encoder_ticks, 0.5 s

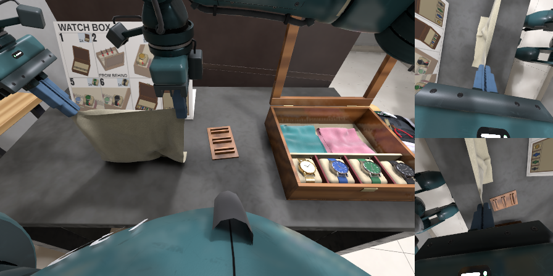R joints 109 0 -87 87 -72 94 -7, 374 86 203, 1 -1 -100, 100 9 1, 2. L joints -36 98 55 117 -59 89 -48, 355 311 205, 4 -36 -93, -99 -10 -1, 2. Torso joints 257. Base. Head 6 49. Camera 107 8 432, 66 7 -75, 10 -100 0
3290,2049,1058,3039,1231,3121,1964,2,1636,3164,2676,3374,1372,3061,1497,2,257,0,0,2048,2113,2603

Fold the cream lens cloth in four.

3273,2060,1045,3128,1219,3085,2035,0,1645,3083,2662,3459,1330,3070,1522,2,257,0,0,2048,2114,2603
